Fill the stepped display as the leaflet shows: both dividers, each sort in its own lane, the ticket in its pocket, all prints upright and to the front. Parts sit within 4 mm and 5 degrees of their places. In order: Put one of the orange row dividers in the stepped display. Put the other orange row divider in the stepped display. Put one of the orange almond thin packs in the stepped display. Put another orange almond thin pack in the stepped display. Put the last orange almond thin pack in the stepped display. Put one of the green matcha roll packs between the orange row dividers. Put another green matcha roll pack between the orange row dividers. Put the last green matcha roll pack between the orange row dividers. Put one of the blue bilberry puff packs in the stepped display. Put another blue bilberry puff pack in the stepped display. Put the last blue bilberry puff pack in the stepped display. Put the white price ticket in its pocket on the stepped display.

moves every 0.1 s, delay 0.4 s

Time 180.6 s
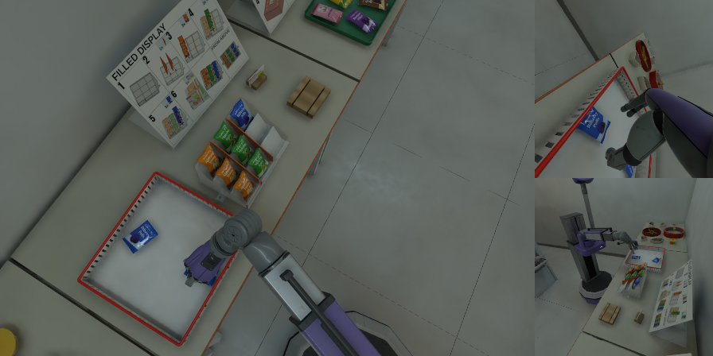C570 R459751277465591523454504411068t515506622i524589623m506589623r491531578l482532570e502708273

hold
R499512503499499500500t500502500i500498500m500498500
R498525505499498500500t500505500i499500500
R499530505t501512499i499496500m500494499r500499497l501500498
R501526501t500501500i500499500m500499500r499500500l501500500
R501519499t500496500r500500501
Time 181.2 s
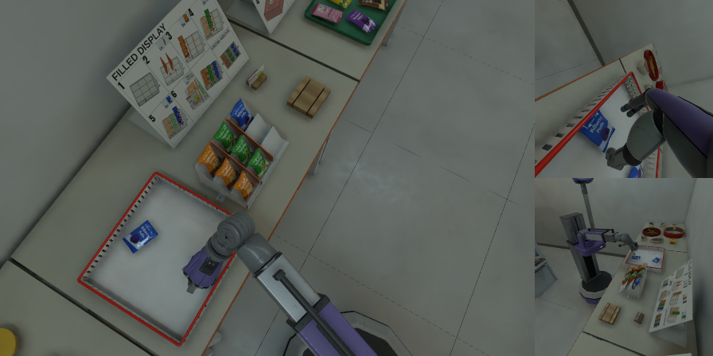C570 R459754276465591521459505409068t515506622i524589623m506589623r491531578l482532570e501710274

R501515499
R501508500t500497500
hold
hold
hold
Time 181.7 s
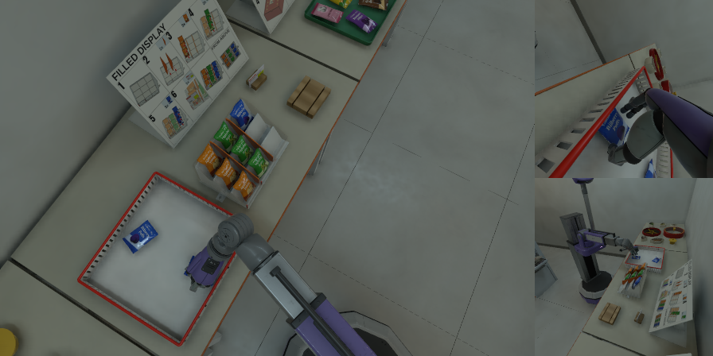C570 R458767277464591519461504408062t515510622i524587623m506586623r491531578l482532570e500720275

R501499500t502516500i497487500m498489500
Rt503522500i498492501m498491501
Rt503520499i499493501m498491501
Ri500493500m500491500
Rt500504499i499488499m500490499
Rt500501500i499488499m500490499
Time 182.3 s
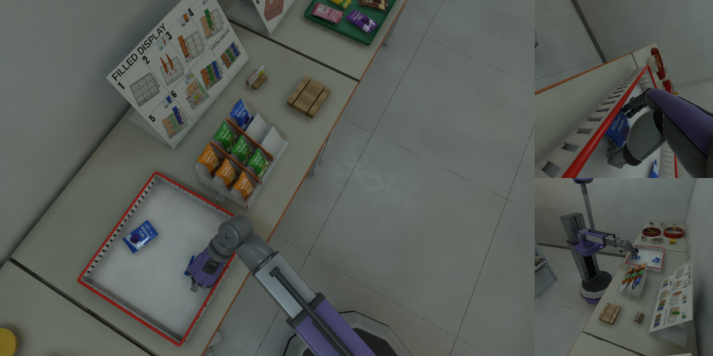C570 R458768277464591519461504408050t516516623i522580623m505581623r492531579l482532570e500721275

hold
hold
hold
hold
hold
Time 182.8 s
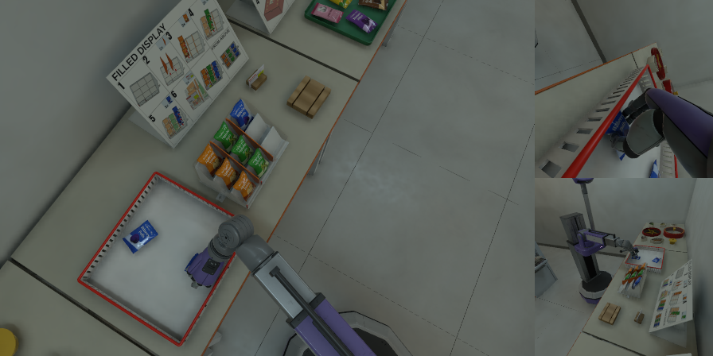C570 R458768277464591519461504408025t518528622i521568623m504568624r492531579l482532570e500721275

hold
hold
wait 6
R501494500
R501488501
R500478503499503501500
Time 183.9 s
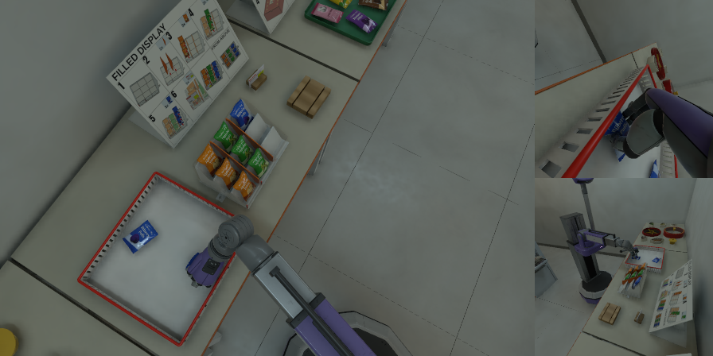C570 R458768277464591519461504408023t518528622i521566623m504566623r492531579l482532570e500721275

R498471508498508502500
R498465519495520504500
R499465530492530506500
R504467537491535508500
R509470538490537509500
R514474538490537510500
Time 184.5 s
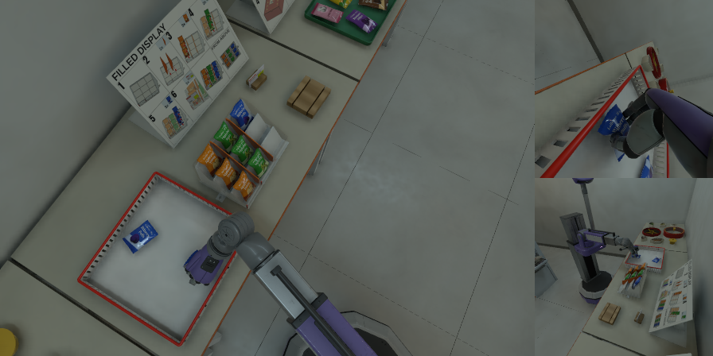C570 R457759279464591520454502411023t518528622i521566623m504566623r492531579l482532570e502713277

R517476539491536512500
R520478541492535515500
R522480541493534518500
R523483542494533521500
R522486542495532524500
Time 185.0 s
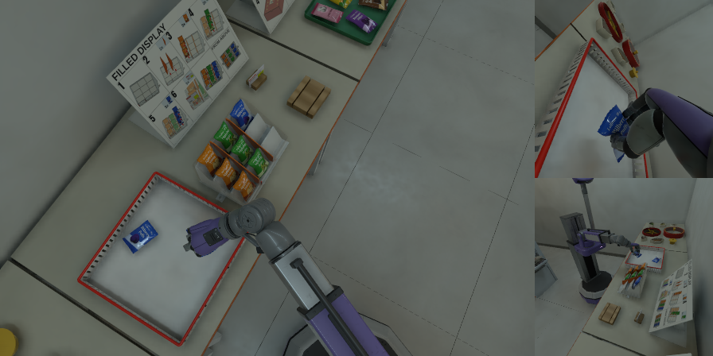C570 R460745297466591525414481453023t518528622i521566623m504566623r492531579l482532570e516707280

R521489542497531526500
R520492541498530527500
R518493540499530526500
R517494539499531525500
R515495539499533522500
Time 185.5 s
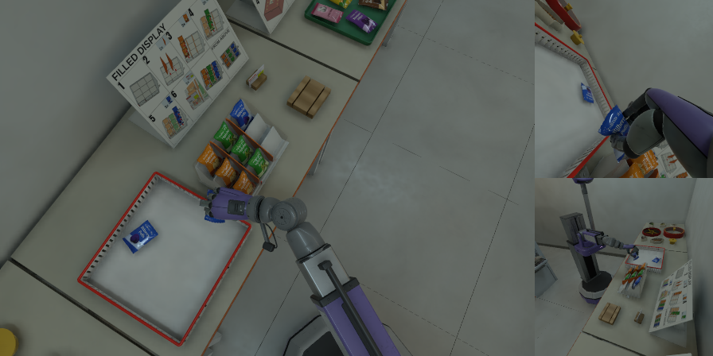C570 R470736318454581536414449506023t518528622i521566623m504566623r492531579l482532570e530713279

R513495539499535519500
R512495540498536518500
R511494540496536518500
R512494541492534519500
R513494543488532520500
